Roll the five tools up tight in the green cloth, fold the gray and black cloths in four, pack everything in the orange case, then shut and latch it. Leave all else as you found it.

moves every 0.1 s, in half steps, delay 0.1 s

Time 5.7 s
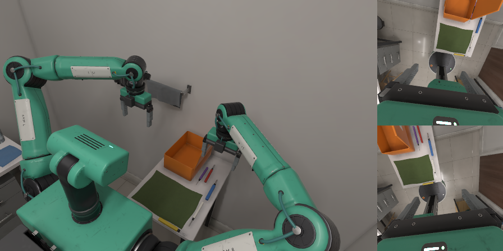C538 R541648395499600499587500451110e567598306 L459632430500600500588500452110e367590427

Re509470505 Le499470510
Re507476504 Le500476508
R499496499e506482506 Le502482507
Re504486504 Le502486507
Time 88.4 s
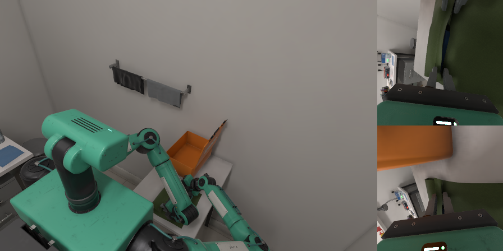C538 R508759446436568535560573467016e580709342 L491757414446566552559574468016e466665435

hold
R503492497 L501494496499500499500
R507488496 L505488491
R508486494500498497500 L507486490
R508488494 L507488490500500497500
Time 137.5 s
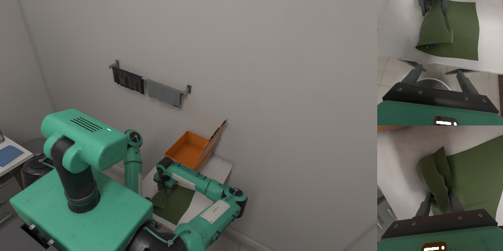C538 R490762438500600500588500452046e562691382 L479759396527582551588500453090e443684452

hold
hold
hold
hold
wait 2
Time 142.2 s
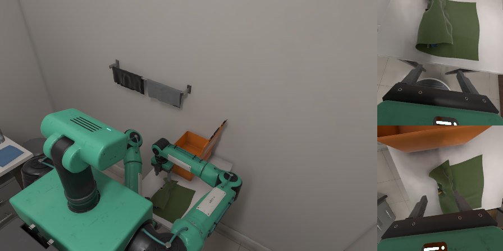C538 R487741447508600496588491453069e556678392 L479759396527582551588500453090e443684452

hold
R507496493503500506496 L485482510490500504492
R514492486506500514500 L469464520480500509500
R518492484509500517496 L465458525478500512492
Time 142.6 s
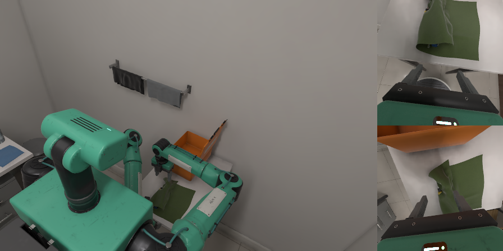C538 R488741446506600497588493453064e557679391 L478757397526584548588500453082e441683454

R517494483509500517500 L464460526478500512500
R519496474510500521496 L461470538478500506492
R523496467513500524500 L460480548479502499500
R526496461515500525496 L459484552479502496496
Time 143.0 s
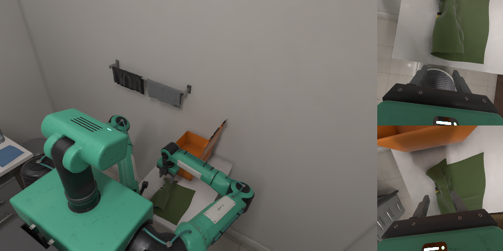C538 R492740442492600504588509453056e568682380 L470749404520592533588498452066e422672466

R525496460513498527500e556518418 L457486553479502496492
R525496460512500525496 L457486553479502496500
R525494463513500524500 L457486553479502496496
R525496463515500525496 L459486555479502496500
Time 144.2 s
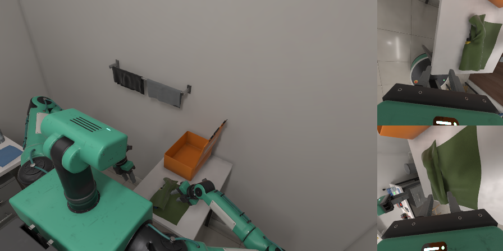C538 R504742417441574532565567465036e591694325 L444740440533594488582465455045e341654460

R485524461510498524500 L471486550490502487500
R486524462512500522500 L473486552488502486500
R488520466513500521497e495514453 L473486546488502489500
R492512479509500514500 L482490527493500493500
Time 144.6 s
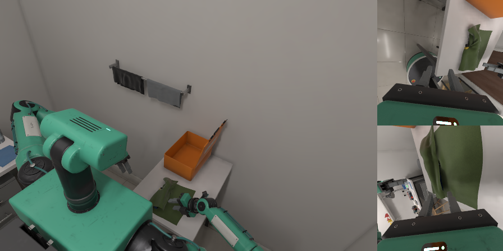C538 R501747409429559538552581472036e590699312 L438737452542588479578453458042e328656452

R497504492 L495496509499500499497
L501500499500500500497
hold
hold
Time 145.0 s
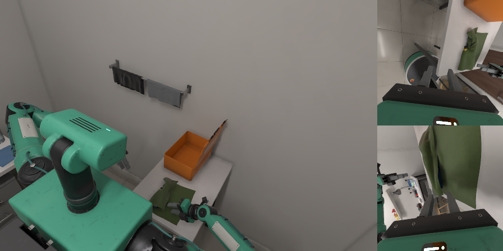C538 R500749407425553540547585475033e589700308 L435736455544586476576449459039e326657450

hold
R491502497
R486506497500500500503
R483508498
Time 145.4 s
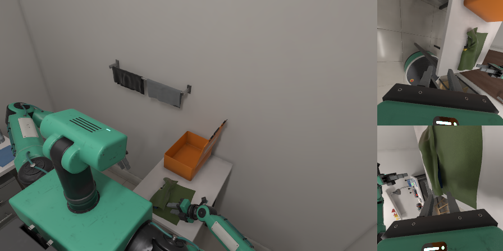C538 R499750407425553540547585475033e589700308 L435736455545586476576449459039e326657450

R484508496
R484510496
R483508498
R483506500
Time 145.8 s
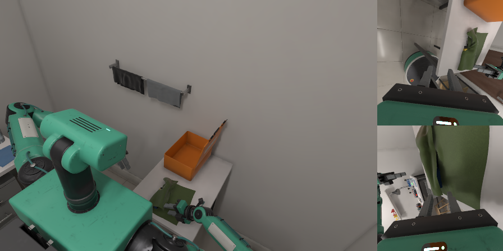C538 R496752406425553540547585475036e588702310 L435736455545586476576449459039e326657450

R482506505
R483506506
R485506507
R483504506
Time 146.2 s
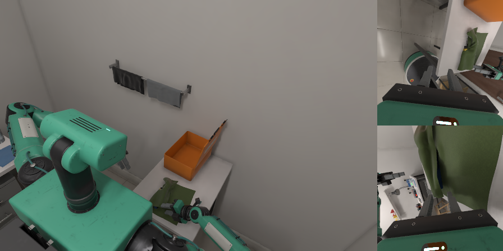C538 R492754408425553540547585475036e587705313 L435736455545586476576449459039e326657450

R483504506
hold
R497500500
hold
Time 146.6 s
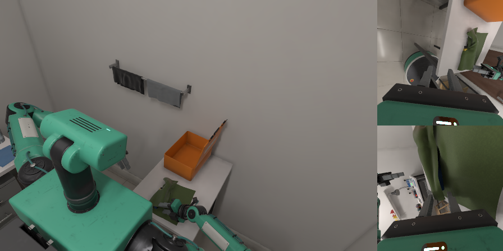C538 R489755409425553540547585475036e586707315 L435736455545586476576449459039e326657450

hold
R500498497500500500496
hold
R500498497500502500496
hold
R500500497500500500496
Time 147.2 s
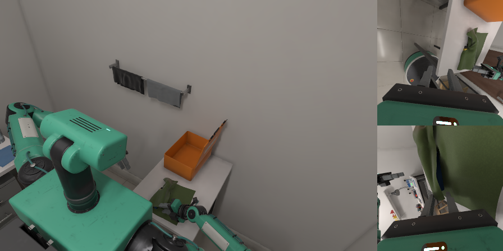C538 R489755409425553540547585475030e586707315 L435736455545586476576449459039e326657450

hold
R499498499500500500496
hold
R499498499500500500496
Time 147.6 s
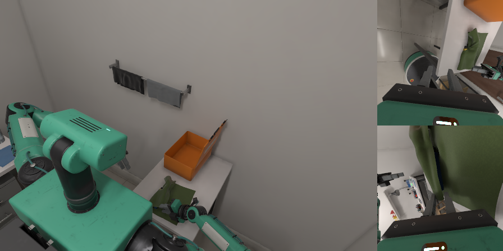C538 R489755409426553540547585474022e586707315 L435736455545586476576449459039e326657450

hold
R500498497500500500496
hold
R500498497500500500497
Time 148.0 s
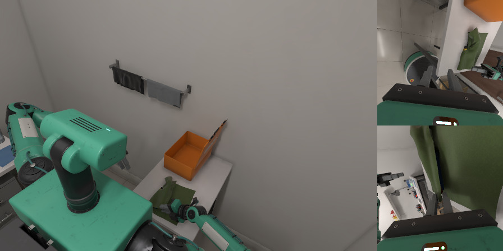C538 R489755409426553540547585474014e586707315 L435736455545586476576449459039e326657450

hold
hold
R500500500500500500497
R500500500500500500497
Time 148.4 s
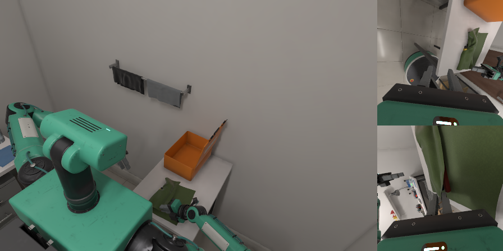C538 R489755409426553540547585474011e586707315 L435736455545586476576449459039e326657450

R500498497500500500497
R500498497
hold
hold
R496486499498500493500 L500496503
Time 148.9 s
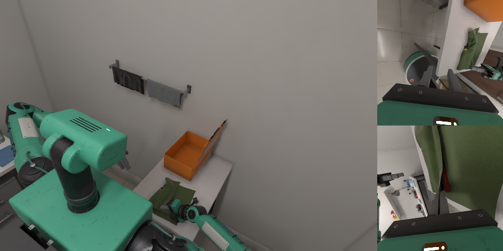C538 R489755409426553540547585474002e586707315 L435736455545586476576449459039e326657450

R493474502494500486504 L500492508501500501500e509490505
R492470503493500485500 L500492511
R493472504493500485500 L500492511
R490476504493500485500 L500494508
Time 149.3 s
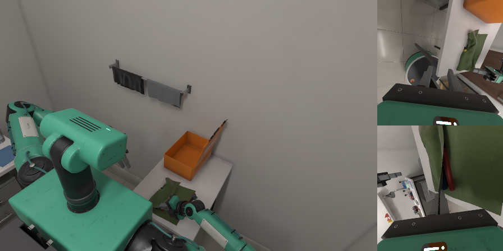C538 R488750410430560538553580471002e587704319 L435735457544587476576450459039e326655451

R485478507493500485500 L503494508
R483480509493500485500 L503496508
R482480507493500485500 L502496510
R482480507493500485500 L502496510
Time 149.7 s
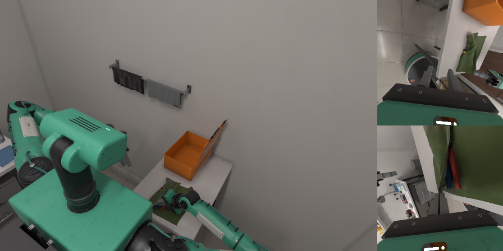C538 R485746412438570534562571467002e586704328 L436734460544587476576450459039e327655451

R483480509491500483500e491488561 L503494508
R485480507490500485500e490486562 L503494508
R482482507491500486500e487488560 L504496510
R479488508493500485500 L505496513
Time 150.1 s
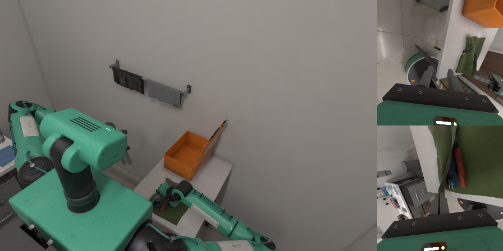C538 R482742414447579529570561462002e584702341 L436734462544587476576450459039e328655452

R476492510491500483500 L503494514
R476494513491500483500 L503496514
R476496513491500483500 L503496514
R476496510491500483500 L503494514
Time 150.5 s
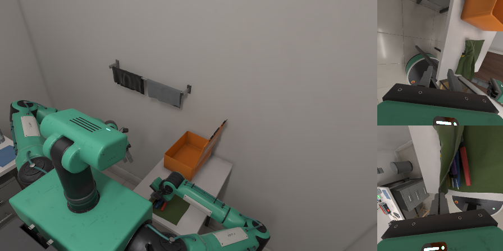C538 R477740417457587524577549459002e579700355 L437733466544587476576450459039e329655453

R476494510491500483500 L505494515
R476494510491500483500 L505496515
R476496513493500482500 L503496514
R476502510491500483500 L506496514
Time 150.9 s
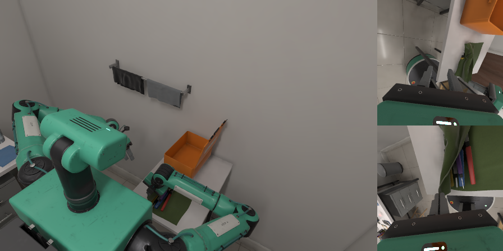C538 R471739420468593517582536456002e571697369 L438733470544587476576450459039e330655454

R478508509493500485500 L509496511
R479510508493500485500 L509498511e517490511
R480510509493500485500 L509498514501500501500e519490512
R479510510493500485500 L510498513e517498511
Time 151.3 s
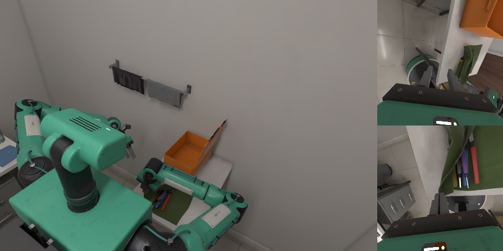C538 R466741423480597511586523454002e562695381 L439732473544587476576450459039e333654455

R476512510491500486500 L509500511
R478512509491500486500 L507498513500500500500
R480510509494500486500 L509496511
R482514507494500486500 L509498508
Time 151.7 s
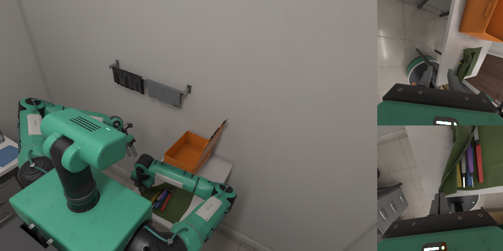C538 R461744425492600504588510453002e552694389 L441732476544587476576450459039e335654457

R485518505494500489500 L507498507
R486520503494500489500 L506496508
R486522503496500490500 L506496508
R486522503496500490500 L507498507
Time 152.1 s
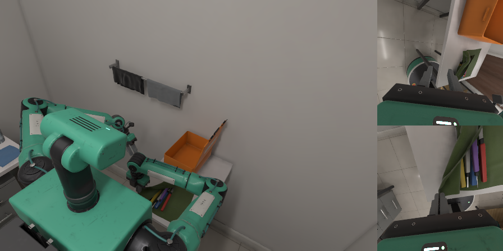C538 R457748427501600499588499453002e543694395 L442732479544587476576450459039e337654458

R487520505494500489500 L506498506
R486520506494500489500 L506498506
R486518503496500490500 L504498507
R492510500498500493500 L504498504
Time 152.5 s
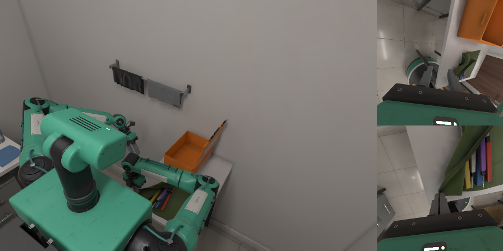C538 R454753429509599495588489453002e535695398 L444732481544587476576450459039e339654459

hold
L501498496
hold
hold
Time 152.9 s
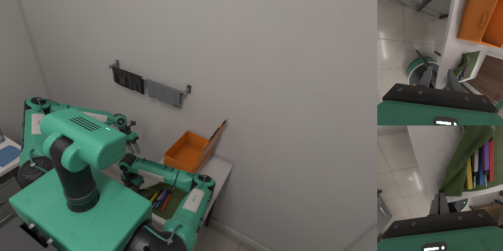C538 R453755429512599494587486453002e533695399 L444732482544587476576450459039e340654460

hold
hold
R503498497
hold
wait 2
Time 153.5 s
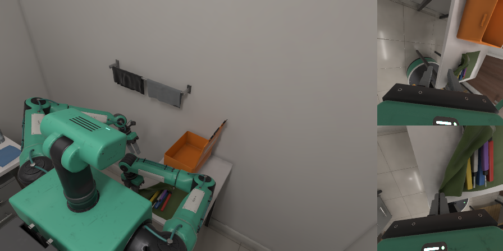C538 R453754429512599494587486453002e533695399 L444732482544587476576450459039e340654460

hold
R496504499499500499500
R491510497496500496500
R490510496497500494500e478498509
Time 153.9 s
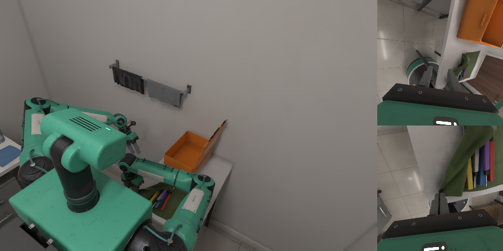C538 R453755429513599493587485453002e532695399 L444732482544587476576450459039e340654460

R490510496497502494500e479500508
R490510496497502494500e480502506
R490510496497500494500
R490510499
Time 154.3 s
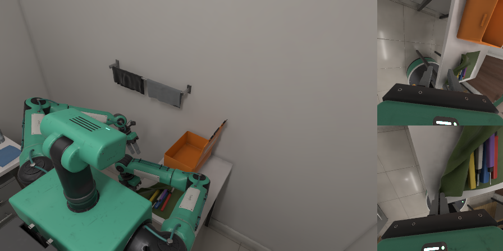C538 R450758429518598490586480453002e527695401 L444732482544587476576450459039e340654460

R489512497497500497500
R491512497498500496500
R491510497498500496500
R494506497
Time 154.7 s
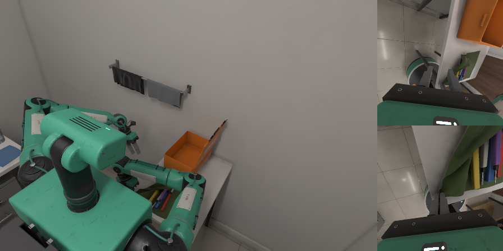C538 R448761429521597489586477454002e523696402 L444732482544587476576450459039e340654460

hold
R501498499
hold
hold
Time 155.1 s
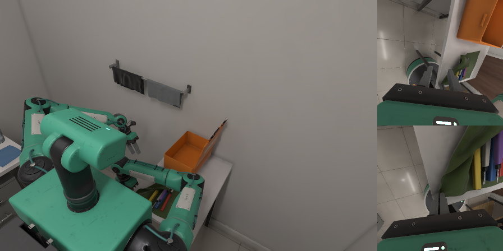C538 R447762429521597488585476454002e522697402 L444732482544587476576450459039e340654460

hold
R500498497500500500518
hold
hold
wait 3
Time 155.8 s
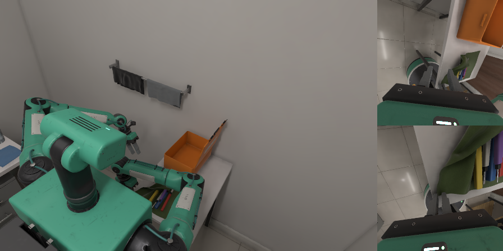C538 R447762429521597488585476454020e522697402 L444732482544587476576450459039e340654460

hold
hold
hold
hold
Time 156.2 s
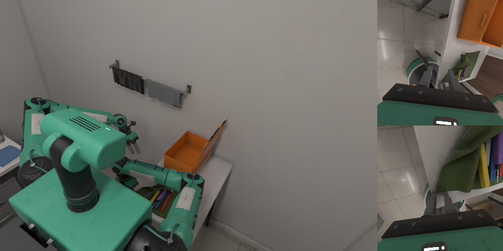C538 R447762429521597488585476454020e522697402 L444732482544587476576450459039e340654460

hold
hold
hold
R499490499501500501500
R497480500501500501503
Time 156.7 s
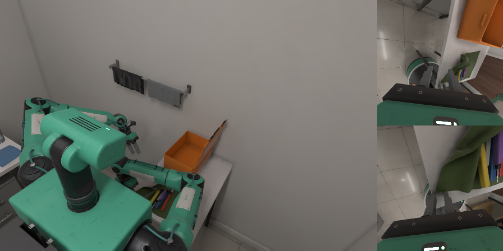C538 R447761429521597488585476454020e522697402 L444732482544587476576450459039e340654460

R497476500501500501500
R494478500503498503500
R494480500
R500478500502500504503
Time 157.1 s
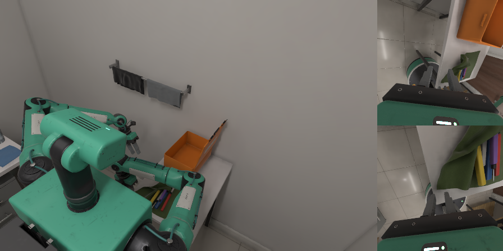C538 R446757430519598490586478454023e522695403 L444732482544587476576450459039e340654460

R516470498506500511500
R534464496510500518500
R542462493512500522500
R542462493512500522503e579490470
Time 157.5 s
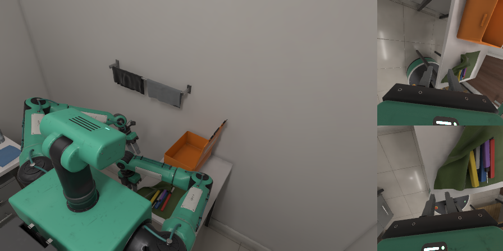C538 R451750430510599495588489453026e530694401 L444732482544587476576450459039e340654460

R541462495512500522500
R541462495512500522500
R541462495512500522500
R544466495512500522500
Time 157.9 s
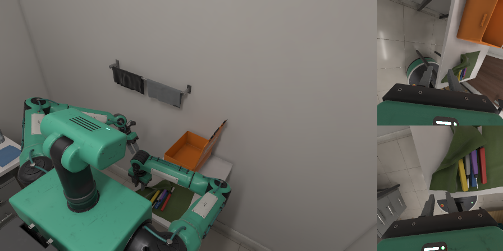C538 R460742429492600505588509453029e548692393 L444732482544587476576450459039e340654460

R554480499513500524500
R564492500513500527503
R569498503515500528500
R571500501515500528500
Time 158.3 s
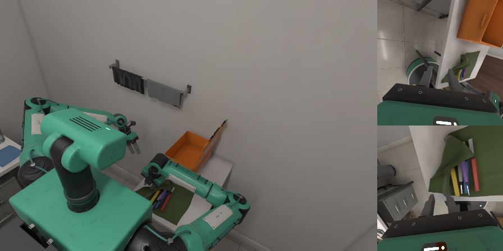C538 R472738429473595514584530455032e565695378 L444732482544587476576450459039e340654460

R568500501515500528500e566510402
R568498501515500528500e556508404
R569498503515500528500
R569500503515500528500
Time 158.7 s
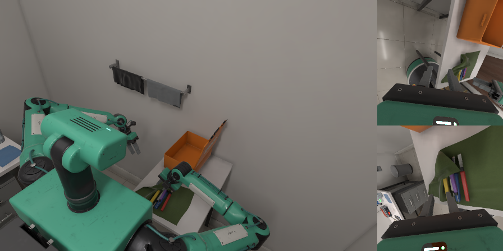C538 R487738430454585525575552460032e579698356 L444732482544587476576450459039e339654459

R569498503516500527503
R565500501516500527500
R552514503513500524500
R540528505510500521500
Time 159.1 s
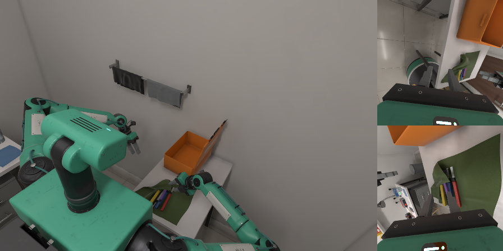C538 R502739431438571534562571467035e586700336 L444732482544587476576450459039e339654459

R534534508509500517500
R534534508509500517500
R533534506510500518500
R531532505510500515500
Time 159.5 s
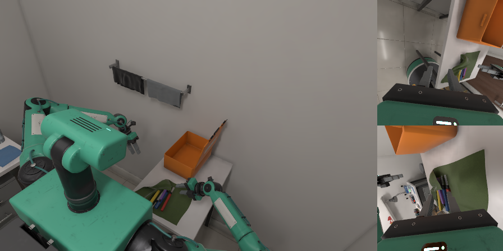C538 R510747433429559538552581472035e585706327 L444732482544587476576450459039e339654460

R520518502506500508500
hold
hold
R497500497500500500500
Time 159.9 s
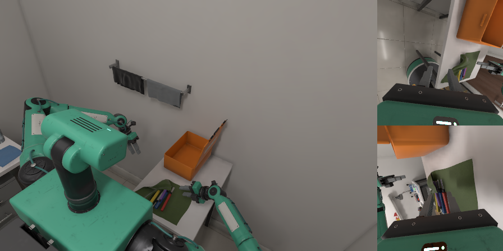C538 R514750434425553540547585475035e584710324 L444732482544587476576450459039e339654460

hold
R494502500501500501495
R484506502502500504500
R477512503502500504495
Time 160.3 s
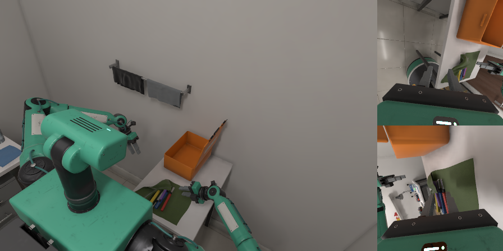C538 R513751434425552541546585476030e583711324 L444732482544587476576450459039e339654460

R476514505502500504500
R476514505503500506495
R476512505503500506500e487514510
R479508505502500504500
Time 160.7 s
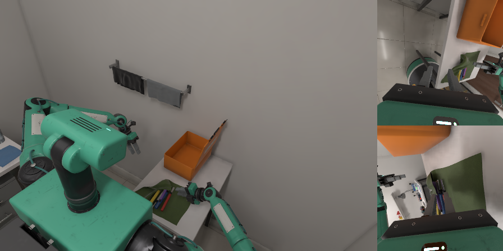C538 R507754435423548541543588477020e580715325 L444732482544587476576450459039e339654460

R482504505501500501500
R483502506
R486498506
R486498506
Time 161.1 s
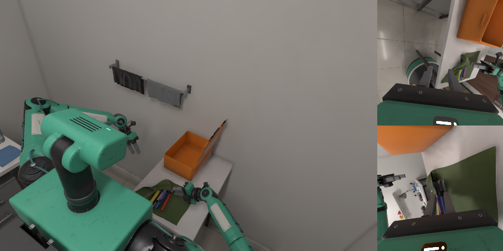C538 R503755437422547541542588478020e579716328 L444732482544587476576450459039e340654460

R483498506
R483500506
R485500505
R485500505
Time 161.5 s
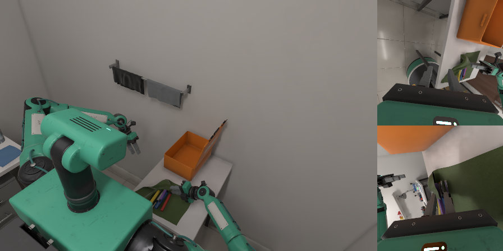C538 R500755439422547541542588478020e577717330 L444732482544587476576450459039e340654460

R485498505
R489498503
hold
R499498499
